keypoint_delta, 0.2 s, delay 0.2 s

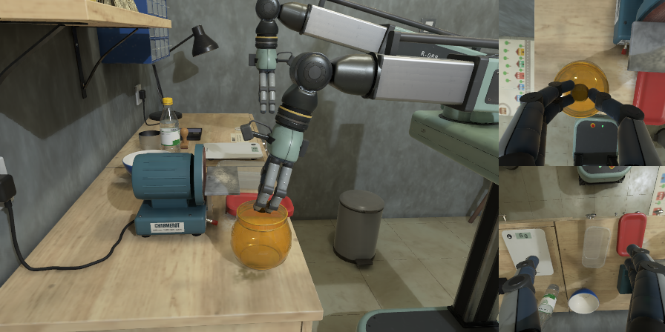R 46 183 952, 0 100 0, 7 0 -100, 126, tips 0 -75 146, 12 74 147, -12 74 147. L 32 290 561, -29 95 -7, -8 5 100, 17, tips 0 17 145, 12 -18 147, -12 -17 146. Camera 418, 1 37 93, 100 -2 0

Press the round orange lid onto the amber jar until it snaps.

R500500500 L500501500496502554504497446t500528500i500473499m500473500
